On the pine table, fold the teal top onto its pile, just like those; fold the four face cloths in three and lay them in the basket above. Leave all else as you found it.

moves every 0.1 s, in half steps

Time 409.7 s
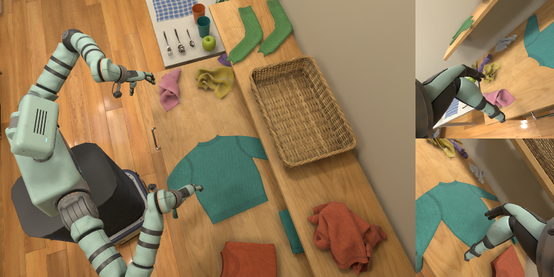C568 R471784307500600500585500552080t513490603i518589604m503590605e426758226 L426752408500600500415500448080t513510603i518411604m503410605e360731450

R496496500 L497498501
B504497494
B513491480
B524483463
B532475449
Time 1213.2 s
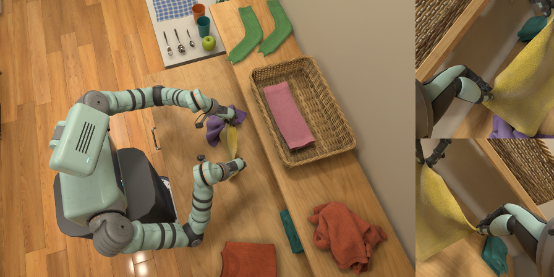C568 R520770329522597509590477538000t513539604i519544606m505539604e473790271 L513773379520598500402520501000t511471605i517458605m504457606e436782416

R516452508500498500500 L485454509499482497500
R516456508500498500500 L485456509499482497500
R515460507500498500500 L488460508502484496500
R513464506500498500500 L489464506502488496500
R505478503 L492478503501492498500
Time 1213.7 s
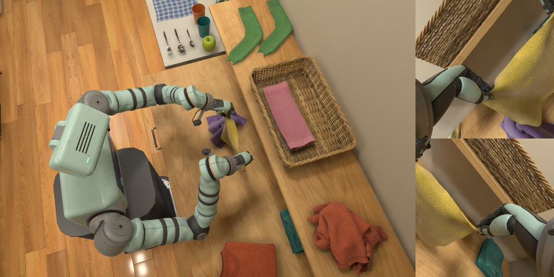C568 R525760331521597509589477540000t513539604i519544606m505539604e479782276 L510763382523597503404523487000t510470605i517458605m504457606e439777415

hold
hold
R498496499
hold
hold
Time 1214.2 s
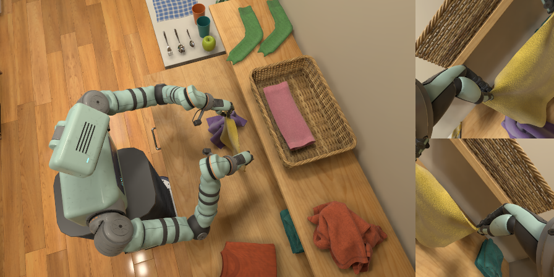C568 R525760331521597509589477540000t513539604i519544606m505539604e480781277 L510763382523597503404523486000t510470605i517458605m504457606e440777415

L497496497
hold
hold
hold
hold
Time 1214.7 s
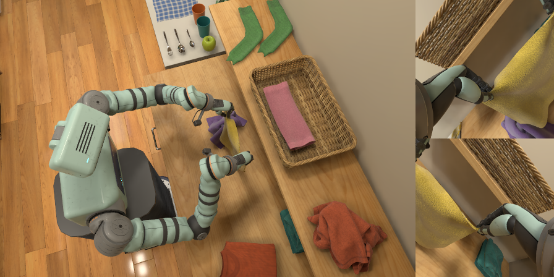C568 R525760331521597509589477540000t513539604i519544606m505539604e479782277 L510763381523597503404523486000t510470605i517458605m504457606e440777415

hold
hold
hold
hold
hold
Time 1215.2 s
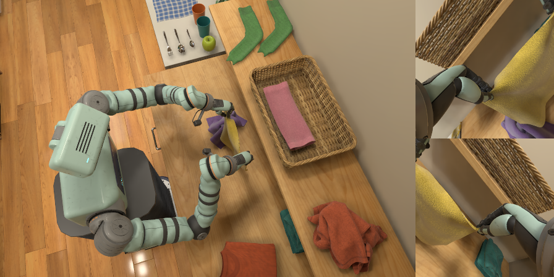C568 R525760331521597509589477540000t513539604i519544606m505539604e479782277 L510763381523597503404523486000t510470605i517458605m504457606e440777415

hold
hold
hold
hold
hold
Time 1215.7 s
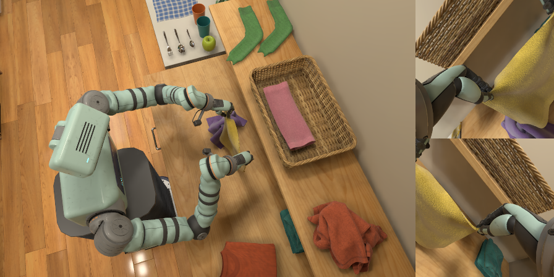C568 R525760331521597509589477540000t513539604i519544606m505539604e479782277 L510763381523597503404523486000t510470605i517458605m504457606e440777415

hold
hold
hold
hold
hold
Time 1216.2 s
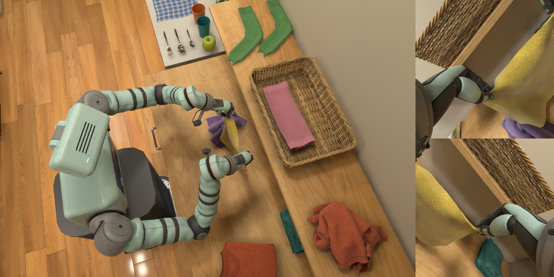C568 R525760331521597509589477540000t513539604i519544606m505539604e479782277 L510763381523597503404523486000t510470605i517458605m504457606e440777415

hold
hold
hold
hold
hold
